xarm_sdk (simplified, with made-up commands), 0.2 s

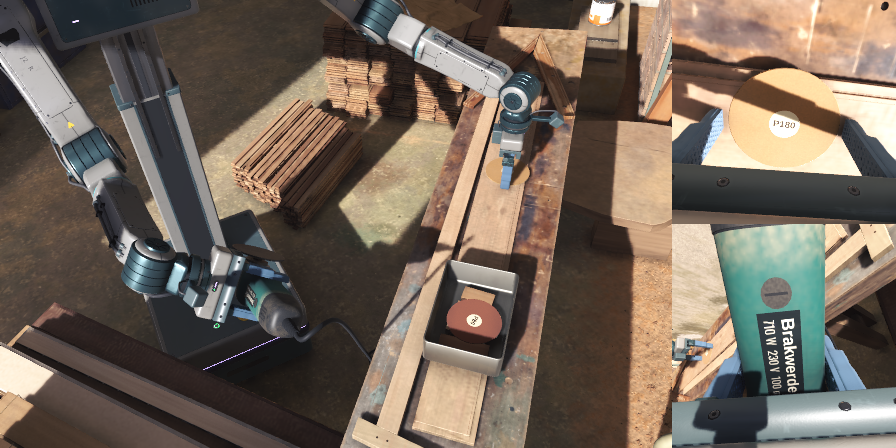R 722 50 951, 30 79 -53, 40 -61 -69, 59. L 495 707 784, 0 0 -100, 74 -67 0, 110. Camera 1357 -65 1746, -66 25 -71, 42 90 -8
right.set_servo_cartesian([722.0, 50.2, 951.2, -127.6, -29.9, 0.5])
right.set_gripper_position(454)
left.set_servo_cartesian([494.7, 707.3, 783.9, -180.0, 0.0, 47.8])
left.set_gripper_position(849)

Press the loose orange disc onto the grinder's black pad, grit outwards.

right.set_servo_cartesian([720.9, 49.5, 955.5, -127.3, -29.9, 0.2])
right.set_gripper_position(377)
left.set_servo_cartesian([493.8, 707.3, 782.8, -180.0, -0.1, 47.8])
left.set_gripper_position(850)
